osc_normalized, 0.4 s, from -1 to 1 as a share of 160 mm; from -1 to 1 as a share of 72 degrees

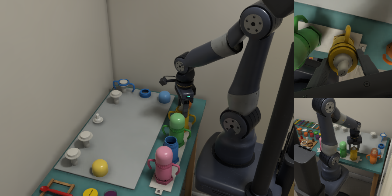R 298 -67 106, 0 0 -100, 59 -80 0, 56. Base. Camera -20 899 883, 37 -73 -58, -90 -44 -1

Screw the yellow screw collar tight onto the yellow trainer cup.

[0.002, 0.003, -0.004, 0.001, 0.001, -0.024, 0.05, 0.000, 0.000, 0.000]
